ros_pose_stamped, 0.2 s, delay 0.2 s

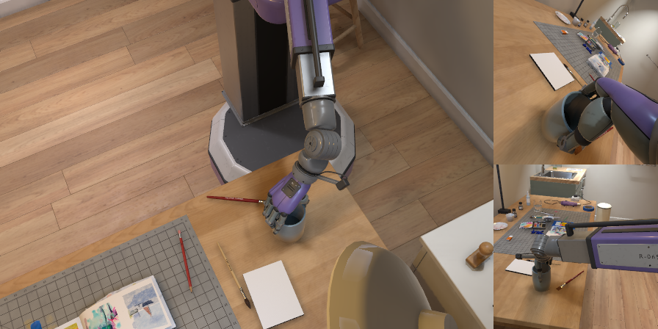R 595 -303 84, 0 0 -100, 26 -97 0, 82, tips 15 -2 123, 22 98 121, 4 92 123, -12 90 120, -28 90 104. Camera 1094 -605 1337, -47 19 -86, 44 90 -4
pose: {position: {x: 0.5946, y: -0.3031, z: 0.0841}, orientation: {x: 0.992, y: 0.129, z: -0.001, w: 0.002}}
gripper: {position: 0.0815}
thumb: {thumb_x: 0.0148, thumb_y: -0.0017, thumb_z: 0.1226}
index: {index_x: 0.0217, index_y: 0.0977, index_z: 0.1209}
middle: {middle_x: 0.0038, middle_y: 0.0919, middle_z: 0.1227}
ring: {ring_x: -0.0124, ring_y: 0.0903, ring_z: 0.1198}
little: {little_x: -0.0279, little_y: 0.0898, little_z: 0.1039}

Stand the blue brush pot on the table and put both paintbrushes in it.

pose: {position: {x: 0.5948, y: -0.3021, z: 0.0990}, orientation: {x: 0.992, y: 0.129, z: -0.001, w: 0.002}}
gripper: {position: 0.0931}
thumb: {thumb_x: 0.0147, thumb_y: -0.0132, thumb_z: 0.1215}
index: {index_x: 0.0207, index_y: 0.1053, index_z: 0.1182}
middle: {middle_x: 0.0038, middle_y: 0.1049, middle_z: 0.1228}
ring: {ring_x: -0.0125, ring_y: 0.1037, ring_z: 0.1198}
little: {little_x: -0.0278, little_y: 0.0988, little_z: 0.0995}
